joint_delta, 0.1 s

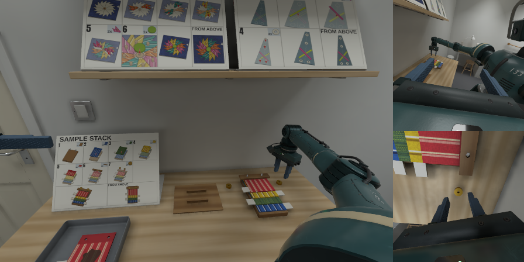R joints 47 70 -30 39 68 -92 -117, 368 -713 70, -1 2 -100, 98 -20 -1, 44. L joints 57 23 -18 96 -52 88 -37, 397 61 414, -39 -92 -7, -92 39 3, 110. Torso joints 411. Base. Camera 106 -52 535, 76 -51 -39, -56 -83 0

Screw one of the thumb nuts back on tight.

R489489497480498523470500 B500500500
